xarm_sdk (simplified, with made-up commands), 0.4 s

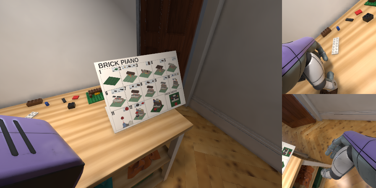R 508 -315 271, -14 81 -56, 86 -19 -48, 37, tips 15 21 124, 24 73 125, 6 72 125, -10 40 66. L 62 613 95, 1 -3 -100, -58 -81 2, 20, tips 17 -23 107, 17 -71 108, 6 -44 74, -10 -40 66. Base. Head 35 35. Camera 201 50 400, 67 47 -57, 57 -82 0
right.set_servo_cartesian([507.7, -315.0, 270.7, -139.3, -42.1, 47.8])
right.set_gripper_position(326)
right.move_thumb(14.7, 20.8, 124.4)
right.move_index(23.6, 72.6, 125.1)
right.move_middle(6.0, 72.5, 125.2)
right.move_ring(-10.1, 40.4, 66.1)
left.set_servo_cartesian([61.9, 612.7, 94.5, 178.7, -1.3, -35.4])
left.set_gripper_position(173)
left.move_thumb(16.7, -22.6, 106.7)
left.move_index(17.1, -70.7, 107.7)
left.move_middle(6.1, -43.7, 74.4)
left.move_ring(-9.8, -40.2, 66.2)
base.move(0.0, 0.0, 0.0)
head.move(34.9, 35.0)

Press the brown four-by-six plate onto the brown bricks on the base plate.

right.move_thumb(14.5, 20.3, 124.2)
right.move_index(24.1, 71.9, 125.6)
right.move_middle(6.5, 72.5, 125.0)
right.move_ring(-10.1, 40.4, 66.2)
left.set_servo_cartesian([-19.9, 620.0, 53.1, 179.3, -0.3, -26.9])
left.set_gripper_position(175)
left.move_thumb(16.8, -22.5, 106.7)
left.move_index(17.1, -70.8, 107.8)
left.move_middle(6.3, -43.6, 74.7)
left.move_ring(-9.8, -40.2, 66.3)
base.move(0.0, -0.1, 0.0)
head.move(34.7, 35.0)
